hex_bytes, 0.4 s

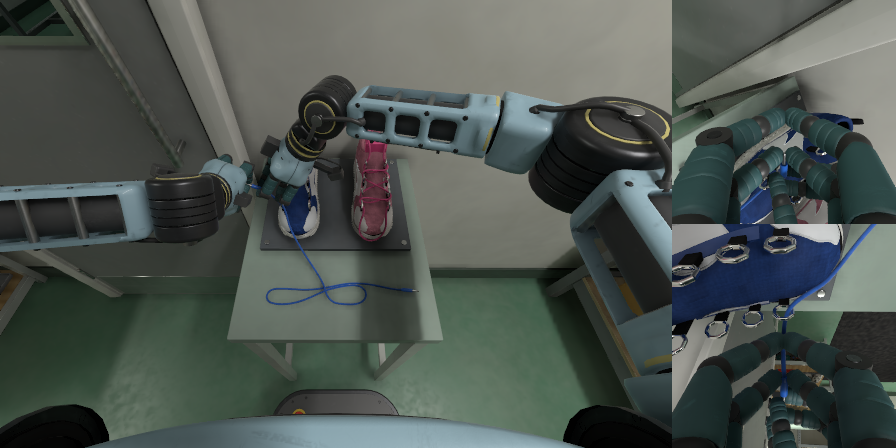R -125 419 363, -53 85 6, -3 5 -100, 0, tips 18 -6 130, 19 6 130, -19 9 132, -19 -9 132. L -185 392 364, -7 64 77, 37 -70 61, 0, tips 19 7 131, 19 -6 130, -19 -8 131, -19 8 131. Base. Head 0 55. Camera 1371, 0 83 56, 100 0 0

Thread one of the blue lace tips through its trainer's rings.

800800800800800800FFF800800800800800800800800800800800800800800800800800800DFA80088A80780076081280077680C80087481C800800800800800
